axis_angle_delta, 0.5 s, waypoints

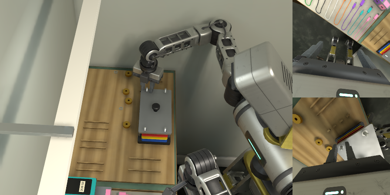R 275 -500 915, -1 0 -100, -74 67 0, 26. L 347 75 1076, 0 0 -100, 0 -100 0, 110. Base. Camera 655 486 2103, -23 -60 -76, -95 31 4

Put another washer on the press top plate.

right position: 0.1 -0.4 2.6; rotation: -0.07 -0.11 0.99 0.2
base: 0.0 0.0 0.0
